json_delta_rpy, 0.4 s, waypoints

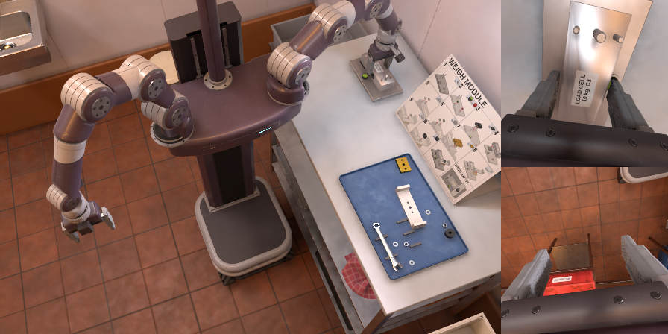R 237 -498 244, 0 0 -100, 0 100 0, 94. L -102 651 66, 1 -1 -100, -4 -100 1, 65. Base. Camera 909 -224 1496, -48 15 -87, 37 93 -4

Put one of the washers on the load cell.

{"right": {"position": {"x": 0.0, "y": 0.1, "z": 0.2}}, "left": {"position": {"x": 19.0, "y": -7.9, "z": 70.5}, "rotation": {"roll": -0.2, "pitch": 0.4, "yaw": -2.5}, "grip": 0.34}}
